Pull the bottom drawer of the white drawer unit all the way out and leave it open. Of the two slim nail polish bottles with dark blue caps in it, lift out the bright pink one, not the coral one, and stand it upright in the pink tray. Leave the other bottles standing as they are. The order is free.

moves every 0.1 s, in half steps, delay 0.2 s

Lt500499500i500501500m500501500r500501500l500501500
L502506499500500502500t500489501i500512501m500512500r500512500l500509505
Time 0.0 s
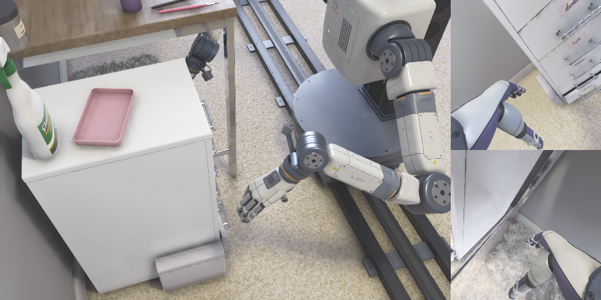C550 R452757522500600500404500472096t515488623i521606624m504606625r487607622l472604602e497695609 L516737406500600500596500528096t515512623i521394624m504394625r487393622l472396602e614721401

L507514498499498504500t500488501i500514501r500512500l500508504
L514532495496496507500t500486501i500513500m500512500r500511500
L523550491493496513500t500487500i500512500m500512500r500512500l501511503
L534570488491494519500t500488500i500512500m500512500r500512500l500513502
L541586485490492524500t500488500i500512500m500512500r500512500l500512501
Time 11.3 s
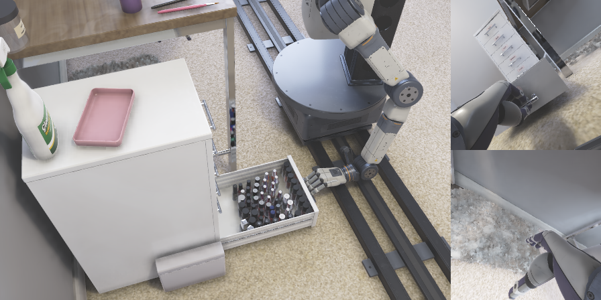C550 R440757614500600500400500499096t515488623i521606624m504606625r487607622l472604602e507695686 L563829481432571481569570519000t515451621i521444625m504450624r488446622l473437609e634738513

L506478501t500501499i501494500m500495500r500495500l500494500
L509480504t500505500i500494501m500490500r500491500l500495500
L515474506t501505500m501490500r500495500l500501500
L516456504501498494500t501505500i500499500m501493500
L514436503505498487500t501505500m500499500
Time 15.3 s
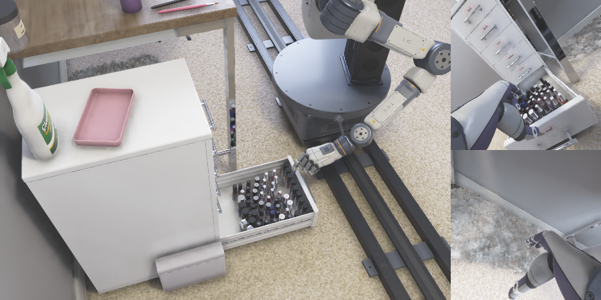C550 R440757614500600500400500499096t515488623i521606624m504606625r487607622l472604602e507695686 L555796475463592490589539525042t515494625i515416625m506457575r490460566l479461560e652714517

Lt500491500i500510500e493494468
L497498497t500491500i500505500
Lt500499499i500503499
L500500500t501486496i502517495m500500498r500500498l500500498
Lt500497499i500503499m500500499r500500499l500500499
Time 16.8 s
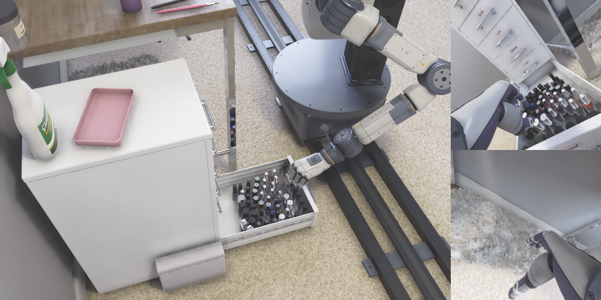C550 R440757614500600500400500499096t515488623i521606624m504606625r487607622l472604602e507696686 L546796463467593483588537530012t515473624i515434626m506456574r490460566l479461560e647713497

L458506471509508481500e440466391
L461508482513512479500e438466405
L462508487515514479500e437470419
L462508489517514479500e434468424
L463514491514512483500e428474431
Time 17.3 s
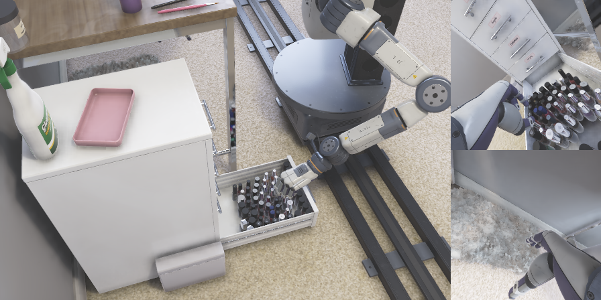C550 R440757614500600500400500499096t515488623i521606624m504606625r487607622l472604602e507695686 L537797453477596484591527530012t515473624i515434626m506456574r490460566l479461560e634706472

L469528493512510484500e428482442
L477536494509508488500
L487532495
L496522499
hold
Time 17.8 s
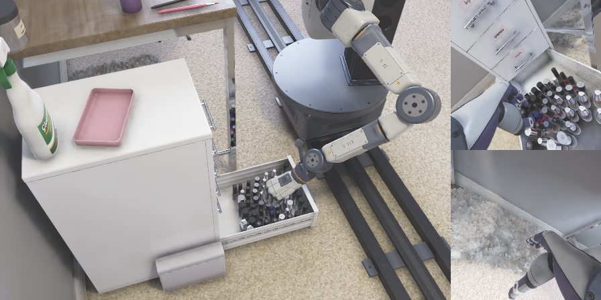C550 R440757614500600500400500499096t515488623i521606624m504606625r487607622l472604602e507695686 L529804451491600497597509522012t515473624i515434626m506456574r490460566l479461560e616702455

L500504500
hold
hold
L500508500
L500516500
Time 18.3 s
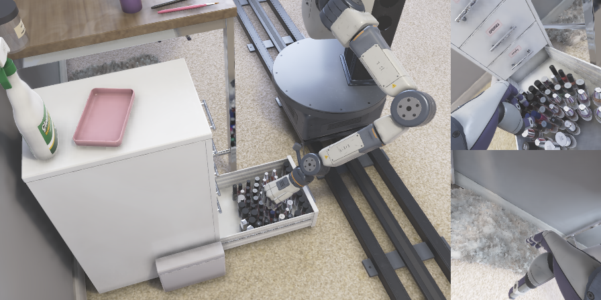C550 R440757614500600500400500499096t515488623i521606624m504606625r487607622l472604602e507695686 L528806451491600497597509523012t515473624i515434626m506456574r490460566l479461560e616703456

L500522500
L500522498
L500522498
L500520500
L500512502
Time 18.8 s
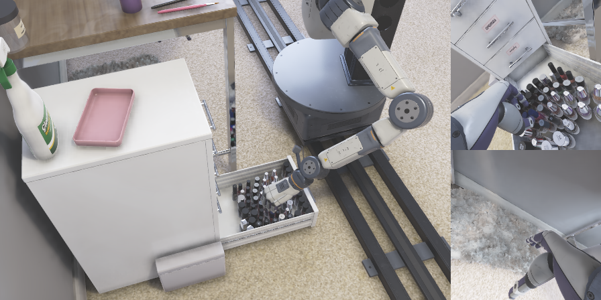C550 R440757614500600500400500499096t515488623i521606624m504606625r487607622l472604602e507695686 L528810451491600497597509523012t515473624i515434626m506456574r490460566l479461560e615707457

hold
hold
Lt500496500i500506500
hold
Lt500496501i501506500
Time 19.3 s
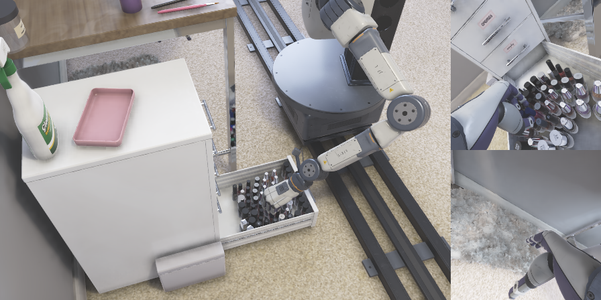C550 R440757614500600500400500499096t515488623i521606624m504606625r487607622l472604602e507695686 L528813451491600497597509523012t515473624i515434626m506456574r490460566l479461560e615709458

Lt500497501i501506500
Lt500496500i501506500
Lt500496498i500505498
Lt501490496i501509496m500500498r500499498l500500498
Lt502485495i503513494m500500497r500500497
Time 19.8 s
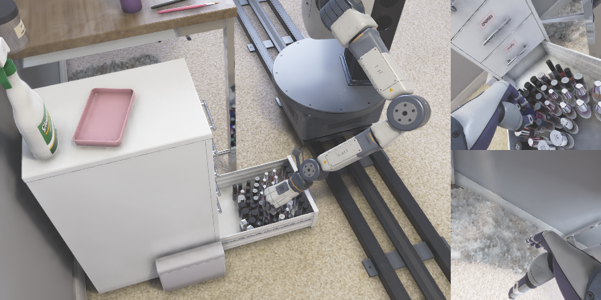C550 R440757614500600500400500499096t515488623i521606624m504606625r487607622l472604602e507695686 L528812451491600497597509523004t515469625i516442627m506457574r490460566l479461560e615709458

Lt501485495i502513495m500500497r500500497l500500497
Lm500500497r500500497
Lm500500497r500500497l501499498
Lm500500497r500500497l501499498
Lt502486496m500500497r500500497l500499498
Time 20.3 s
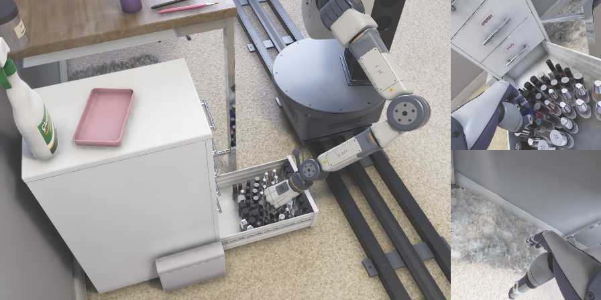C550 R440757614500600500400500499096t515488623i521606624m504606625r487607622l472604602e507695686 L528813451491600497597509523003t515467624i516442625m506456570r490460562l479460556e615709458

hold
L500494500m500500497r500499497l500500498
L500486498
L500472498m500500497l500499498
L500458500
L500452500m500499498r499499499l500499499
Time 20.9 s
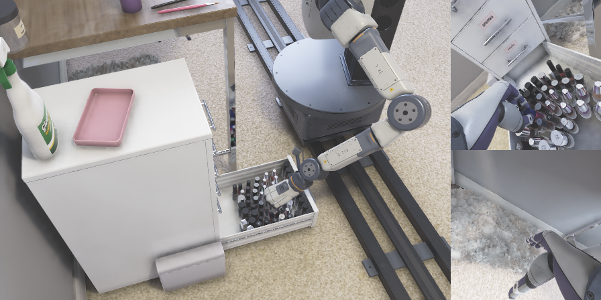C550 R440757614500600500400500499096t515488623i521606624m504606625r487607622l472604602e507695686 L528811451491600497597509523003t515468624i516442625m507456566r490459557l479459553e615708458

L500456500
L500458500e513472497
L500460500r500498499e531498518
L500452500e549514536
L500442500e556524548
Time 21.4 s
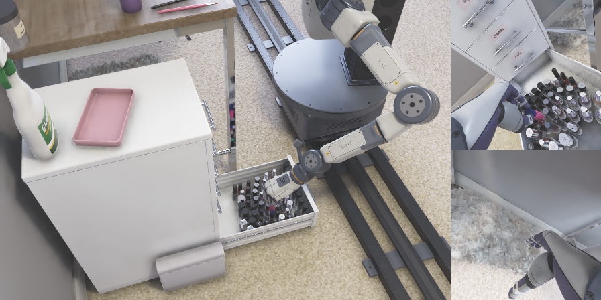C550 R440757614500600500400500499096t515488623i521606624m504606625r487607622l472604602e507696686 L528800451491600497597509523003t515468624i516442625m507455563r490458556l478458551e619699456

L500446502e546520542
L500462502e528514527
L500480500e513506513
Le505502505
L500498500
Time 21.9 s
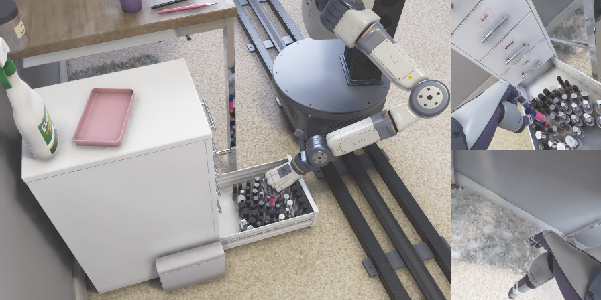C550 R440757614500600500400500499096t515488623i521606624m504606625r487607622l472604602e507696686 L528789451491600497597509523003t515468624i516442625m507455563r490457556l478458551e628703464

hold
hold
L500488500e503498503
L498474501e508504510
L494450501e517504516
L488426499e518506519
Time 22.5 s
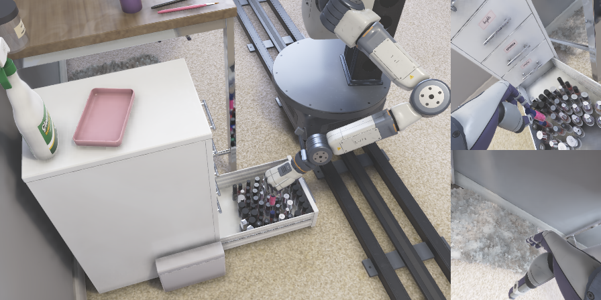C550 R440757614500600500400500499096t515488623i521606624m504606625r487607622l472604602e507695686 L528787451491600497597509523003t515468624i516442625m507455563r490457556l478458551e629703465

L485404501e516508520
L483392502500498500500e512524526
L481384502e502540525
L481384502e488550518
L481386502e471556508
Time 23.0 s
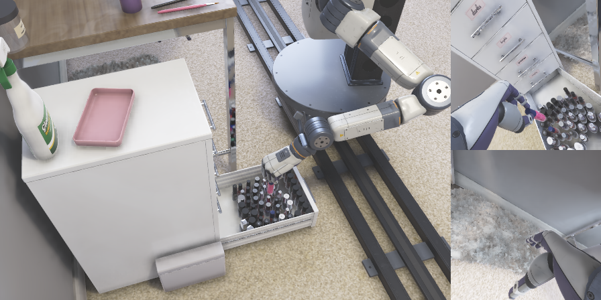C550 R440757614500600500400500499096t515488623i521606624m504606625r487607622l472604602e507695686 L525767451491600497597509523003t515468624i516442625m507455563r490457556l478458551e633706470

L484386500e455558498
L484386500e438556485
L484384500502498499500e432532465
L484386500e436496448
L483386502e445464437
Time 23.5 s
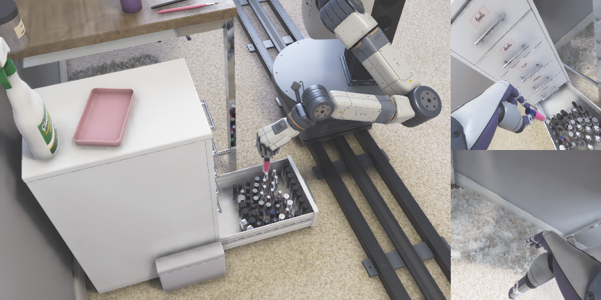C550 R440757614500600500400500499096t515488623i521606624m504606625r487607622l472604602e507695686 L521738451491600497597510524003t515468624i516442625m507455563r490457556l478458551e625719472

L481386502
L482386500
L482386500500498500500
L484384500e439432444
L483384502e442422449
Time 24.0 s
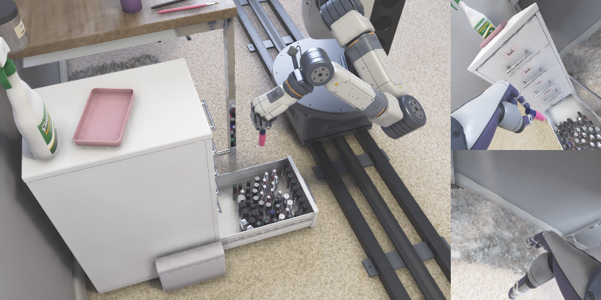C550 R440757614500600500400500499096t515488623i521606624m504606625r487607622l472604602e507695686 L517709451491600498597509525003t515468624i516442625m507455563r490457556l478458551e610713457

L481384502e439420454
L477386501e433422461
L473388500500498500500
L464392497
L452396495
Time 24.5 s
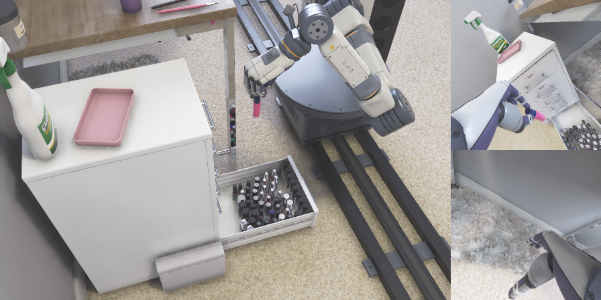C550 R440757614500600500400500499096t515488623i521606624m504606625r487607622l472604602e507696686 L511677452491600498596509526003t515468624i516442625m507455563r490457556l478458551e590690443

L436406493498498500500
L424418492
L408434488
L398450486500498500500
L393468485
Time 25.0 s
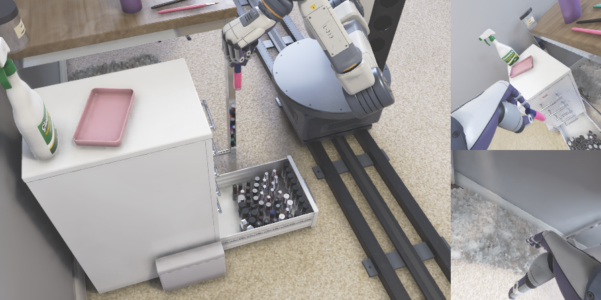C550 R440757614500600500400500499096t515488623i521606624m504606625r487607622l472604602e507696686 L496653450492600497596509527003t515467624i516442625m507455563r490457555l478458551e571668442

L387482483500496502500
L385496483
L383504482e432462525
L383506482498498501500e429468530
L383508482
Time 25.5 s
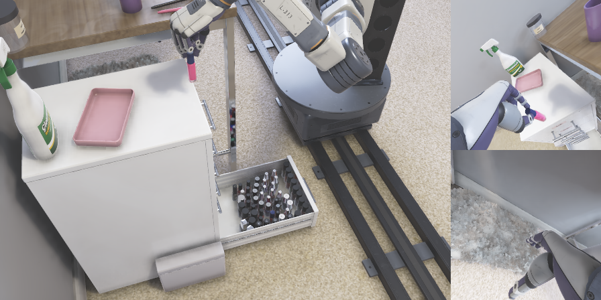C550 R440757614500600500400500499096t515488623i521606624m504606625r487607622l472604602e507695686 L468646446492600498595508529003t515467624i516442625m507455563r490457555l478458551e555654447

L385508483500498502500
L387510481500498502500
L397514482
L412516483498498501500
L442520486
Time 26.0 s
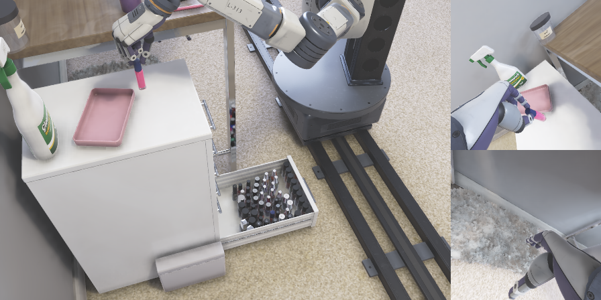C550 R440757614500600500400500499096t515488623i521606624m504606625r487607622l472604602e507695686 L442648443492600498595508530003t515467624i516442625m507455563r490457555l478458551e538646457

L467522490
hold
L497506497
hold
hold
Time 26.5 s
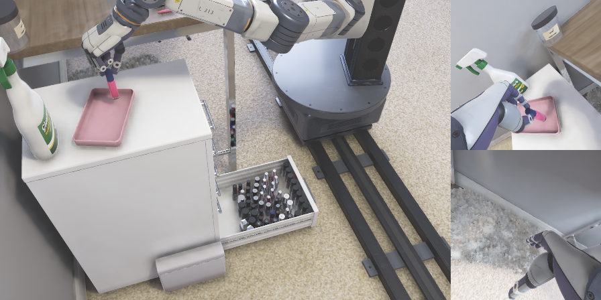C550 R440757614500600500400500499096t515488623i521606624m504606625r487607622l472604602e507695686 L429652440492600497595508531003t515467624i516442625m507455563r490457556l478458551e526644466

L500500498
hold
hold
L500508500
L500518500e511502490
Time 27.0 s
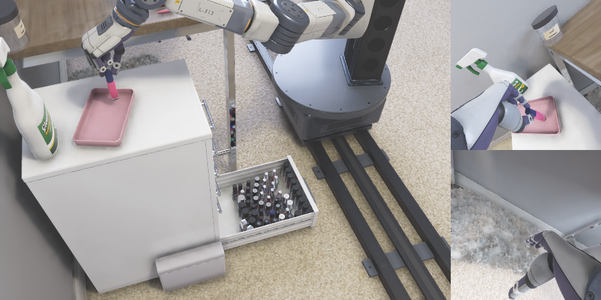C550 R440757614500600500400500499096t515488623i521606624m504606625r487607622l472604602e507695686 L429652440492600497595509531003t515467624i516442625m507455563r490457555l478458551e526644465

L500526500e515504487
L500524502e515504487
L500518500e511504490
L500512498e508500494
hold
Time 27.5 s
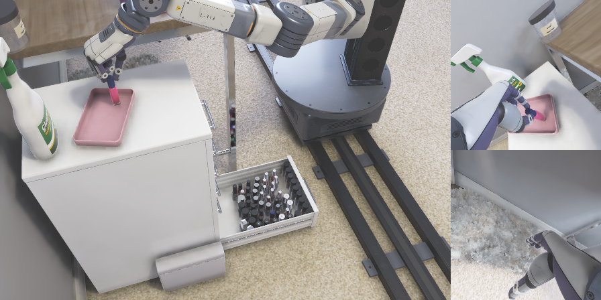C550 R440757614500600500400500499096t515488623i521606624m504606625r487607622l472604602e507695686 L429657440492600497595509531003t515467624i516442625m507455563r490457555l478458551e529645463

hold
hold
Lt501489497i502510497
Lt500496499i500503499
Lt500501500i500499500
Lt500503500i499497500
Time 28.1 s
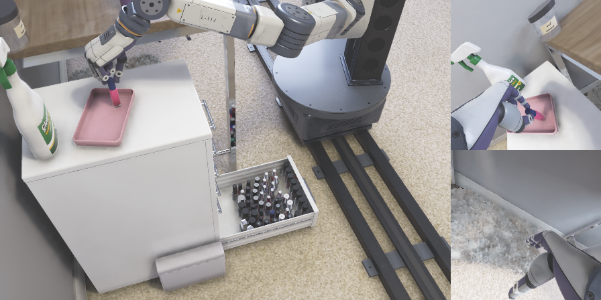C550 R440757614500600500400500499096t515488623i521606624m504606625r487607622l472604602e507695686 L429658440492600497595509531004t515467624i516442625m507455563r490457556l478458551e530645462

Lt500505500i499496500
Lt500511500i499487500m500502503r500502504l501502503
Lt500507500i500489500m500501503l500501503
Li500494500m500501507r500502507l500502505
Lm500501507r500500504l500500503
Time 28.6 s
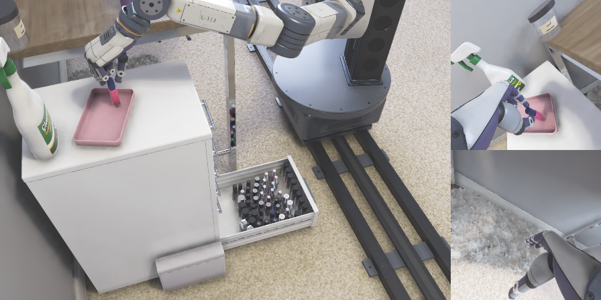C550 R440757614500600500400500499096t515488623i521606624m504606625r487607622l472604602e507695686 L429658440492600497595509531013t515474624i515435626m507456564r490457557l478459552e530645462

Lm500500506r500500504l500500503
L500498500
L500492500m500499502r500500502
L500482500r500500502l501500501
L503466503
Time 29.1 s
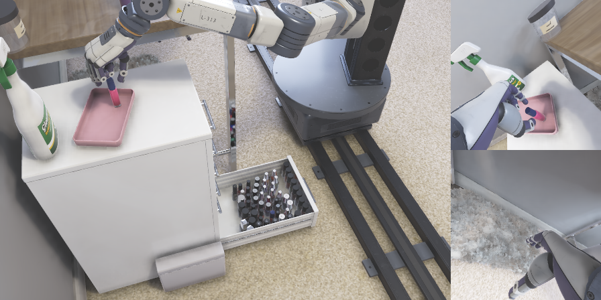C550 R440757614500600500400500499096t515488623i521606624m504606625r487607622l472604602e507695686 L429658440492600497595509531020t515478624i515429626m507457573r490459564l478460558e530645462

L511452505r500501501l501501501
L536450511
L563456519l500501501
L583464522
L587468525
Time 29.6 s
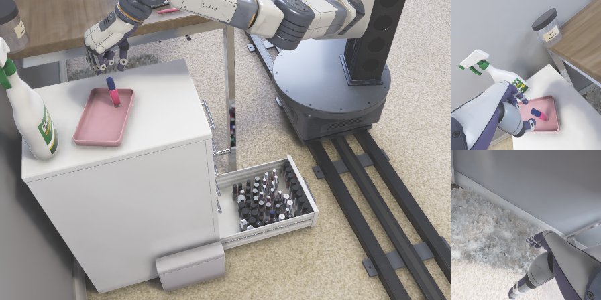C550 R440757614500600500400500499096t515488623i521606624m504606625r487607622l472604602e507695686 L432649441492600497595509531020t515478624i515429626m507456574r490460566l479461559e530641464

L579474523
L565480520
L546486513
L527492508
L514496503
